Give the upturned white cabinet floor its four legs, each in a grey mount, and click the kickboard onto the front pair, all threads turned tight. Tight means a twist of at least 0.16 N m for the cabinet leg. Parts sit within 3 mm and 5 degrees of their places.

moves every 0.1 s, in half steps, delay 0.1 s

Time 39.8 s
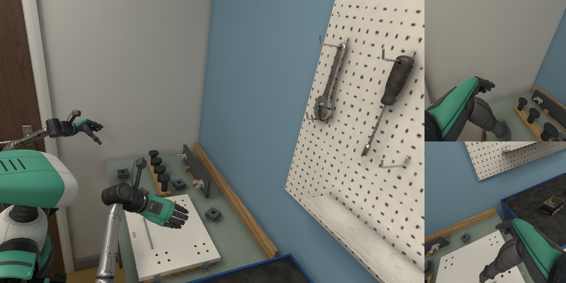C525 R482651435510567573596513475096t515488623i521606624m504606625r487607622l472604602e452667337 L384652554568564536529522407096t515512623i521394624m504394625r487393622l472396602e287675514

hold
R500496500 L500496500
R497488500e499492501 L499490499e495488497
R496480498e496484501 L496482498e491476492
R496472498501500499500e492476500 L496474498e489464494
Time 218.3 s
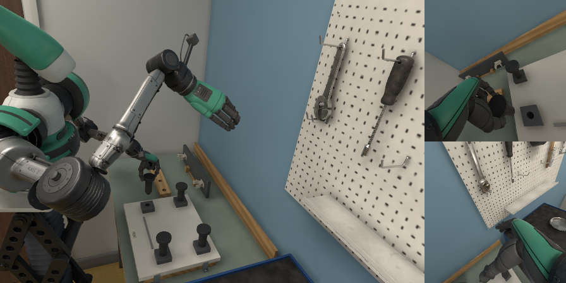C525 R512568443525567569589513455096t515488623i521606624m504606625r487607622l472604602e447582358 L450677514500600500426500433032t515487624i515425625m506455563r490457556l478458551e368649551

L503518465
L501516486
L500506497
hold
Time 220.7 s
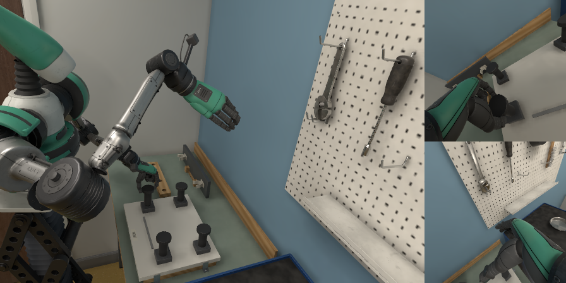C525 R512568443525567570589513456096t515488623i521606624m504606625r487607622l472604602e447582358 L451685504502600500411502454032t516487625i515425625m506455563r490457556l478458551e368649550

L501498499500604500500
L501496499500606500500
L501496499500606500500
L500498497500606500500t499479497i503520496
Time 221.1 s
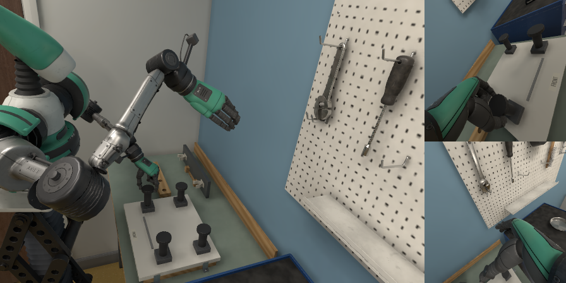C525 R512568443525567570589513455096t515488623i521606624m504606625r487607622l472604602e447582358 L451685504501600501405500530032t517487625i515424625m506455563r490457556l478458551e367629569

L500498497499606501500
L500498500497606500500
L499500499497606500500
L499500499497606500500
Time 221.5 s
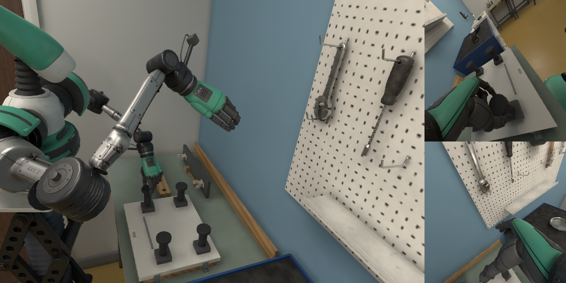C525 R512568443525567570589513455096t515488623i521606624m504606625r487607622l472604602e447582358 L451685503500600501453499588032t517486625i516424625m506455563r490457556l478458551e374619574

L497500500497608500500
L497500500500608500500
L497502500500608500500
L496504501500606500500
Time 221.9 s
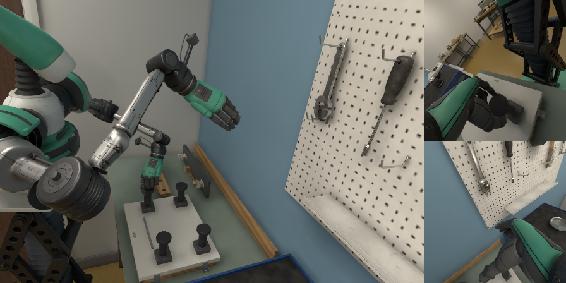C525 R512568443525567569589513455096t515488623i521606624m504606625r487607622l472604602e447582358 L450686503500600500531500595032t516486625i516424625m506455563r490457556l478458551e388627568

L496504501501606499500
L497504503501606499500
L496504504503606500500
L496504504503600500500
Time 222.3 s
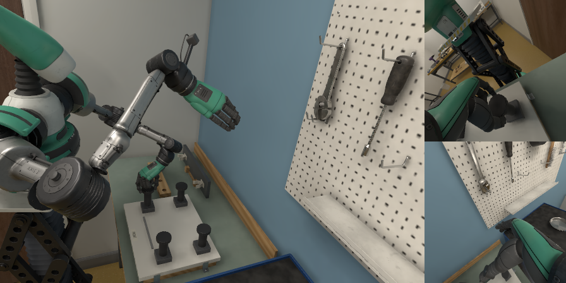C525 R512568443525567570589513455096t515488623i521606624m504606625r487607622l472604602e447582358 L450686504500600499589500545032t515486625i516424625m506455563r490457556l478458551e404631558

L496504504501592499500t501480497
L498504504501564499500t500490499i500510499
L504504502501528501500t499500500i500499500
L506502500501490501500t500501500
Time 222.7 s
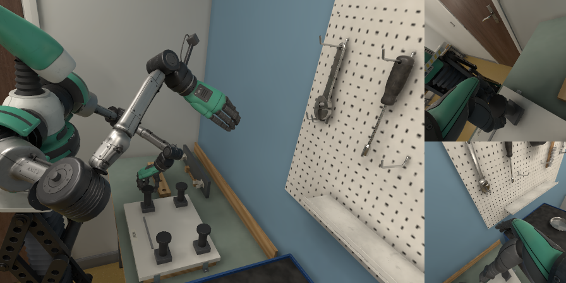C525 R512568443525567570589513455096t515488623i521606624m504606625r487607622l472604602e447582358 L450686504500600499599500490032t515487625i515424625m506455563r490457556l478458551e412630551

L503500500501458499500t500502500i501499500
L500500503501432499500t501502500i501499500
L501500501500410500500t501503500i500498500
L500498500499398501500t501507500i500490500m500501505r500501502l500501501
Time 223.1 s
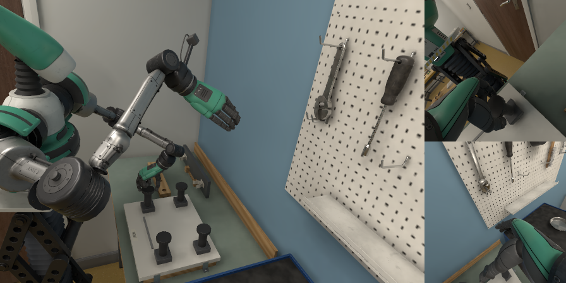C525 R512568443525567570589513456096t515488623i521606624m504606625r487607622l472604602e447582358 L450686504500600500597500526036t515489625i516421626m506455563r490457556l478458551e410631553

L499494499499396501500t500508500i499486500m500500506r500502506l501502505
L499492499500396500500t500505500i500491500m500500506r500502504l500502504
L500492497500396500500i500498500m500500506r500503504l501502504
L500494497500396500500m500501505r500502504l500501504
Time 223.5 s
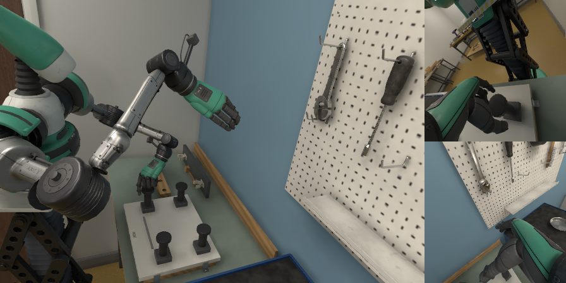C525 R512568443525567570589513456096t515488623i521606624m504606625r487607622l472604602e447582358 L450685504500600501550500587050t515497625i515408626m506456569r490459560l478460555e396631562

L500496497500396500500
L501498499500396500500l500500503
L503498500500396500500m500500501r500500502
L503498500500396500500
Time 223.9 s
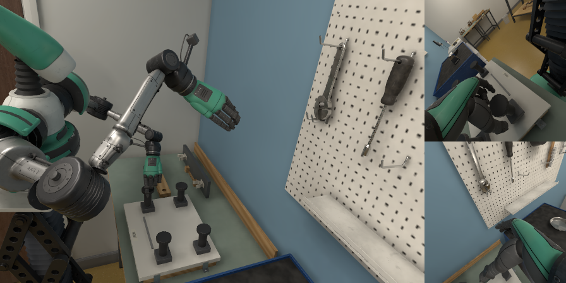C525 R512568443525567570589513456096t515488623i521606624m504606625r487607622l472604602e447582358 L450684504499600501474499597049t515497625i515409626m506457574r490461564l478461559e380626570

L501498499499396499500r500499501
L500498500500396497500
L499498501501396499500
L499500501501396499500
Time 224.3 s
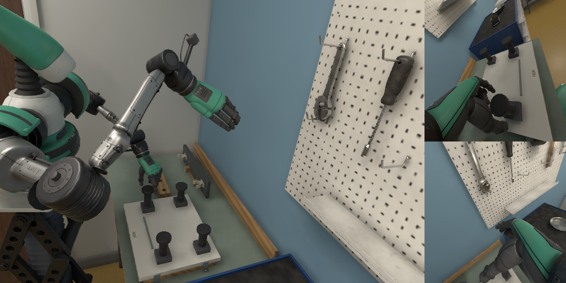C525 R512568443525567570589513456096t515488623i521606624m504606625r487607622l472604602e447582358 L450684504499600500414499551049t515497625i515409626m506457574r490460566l479461560e370621573

L499500501501396499500t500501500i500499500
L497500500503394500500t500496500i500503500
L499502499503394500500t500496500
L499502499503406500500i500503500
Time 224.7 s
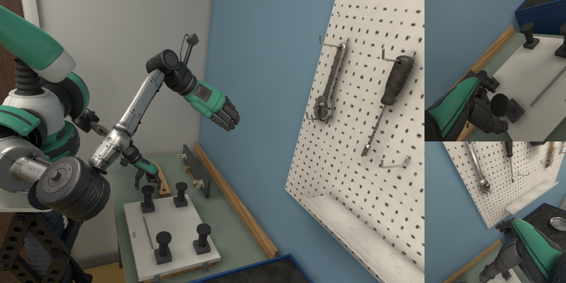C525 R512568443525567570589513456096t515488623i521606624m504606625r487607622l472604602e447582358 L450684504499600499403499475046t515495625i515411626m506457574r490460566l479461560e366639562

L501500499503424500500t500497500i500503500
L501500499503450500500t500497500i500503500
L500500500503478500500t500497500i500503500
Lt500497500i500504500
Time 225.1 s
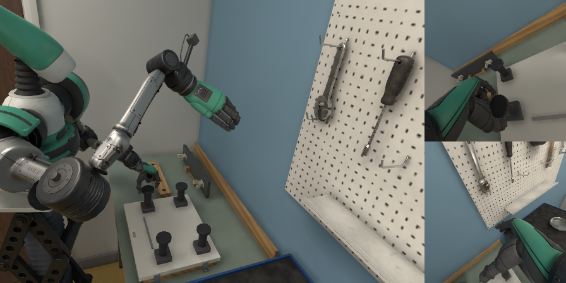C525 R512568443525567570589513455096t515488623i521606624m504606625r487607622l472604602e447582358 L451684504500600499426500433041t515492625i516414626m506457574r490460566l479461560e369654544

L499500501501500501500t500497500
Lt500497500i500504500
Lt500497500i500504500
L501498499t500502500i500504500
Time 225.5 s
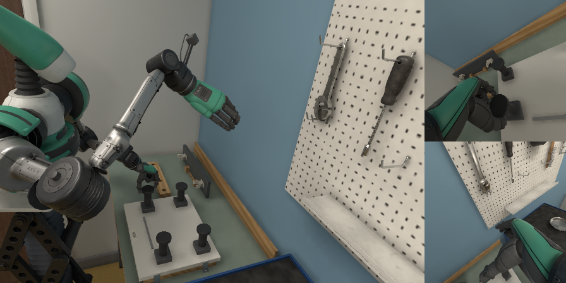C525 R512568443525567570589513455096t515488623i521606624m504606625r487607622l472604602e447582358 L450684504500600500426500432036t515489625i516419626m506457574r490460566l479461560e369654543

Lt500502500i500505500
L501500499500518500500i500505500
L500500497500544500500i500506500
L501498499500572500500t500494500i500505499e482442578
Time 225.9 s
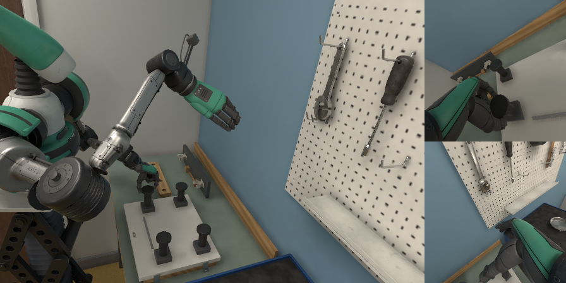C525 R512568443525567570589513455096t515488623i521606624m504606625r487607622l472604602e447582358 L451684504500600500420500440035t515491625i515424626m506457574r490460566l479461560e369653544

L501498499499592499500t500485499i501512498m500500497r500500498l501499498
L501498499499600499500t501479497i502518495r500500497
L502498496497604500500i502518495m500500497l501500497
L503498494497606500500t500479497i502522495m500500497r500500497l500500497
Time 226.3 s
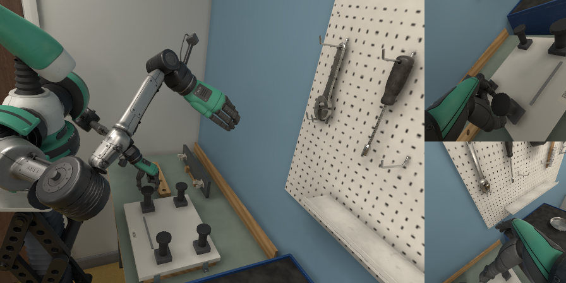C525 R512568443525567570589513455096t515488623i521606624m504606625r487607622l472604602e447582358 L451684504499600501400499504030t516486625i515427625m506457572r490460563l479460558e366638562

L500498494497604500500m500500497r500500497e531412553
L500496497497598500500t500479496i503521495m500500497r500500497l500500498
L500498500496590498500m500500497r500500497l500499498
L499498499496590498500e542482505
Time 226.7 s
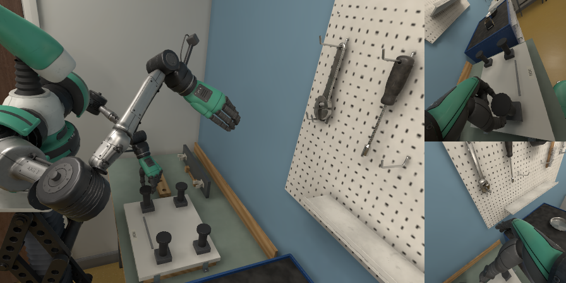C525 R512568443525567570589513455096t515488623i521606624m504606625r487607622l472604602e447582358 L451685503499600501430498571030t515487625i514427625m506457568r491460560l479460555e372621573

L499498499499598499500m500500497r499499498l500499498
L499498499499604499500e562524479
L496498498497606500500
L496500498499604501500m500499498r500499499l500499498
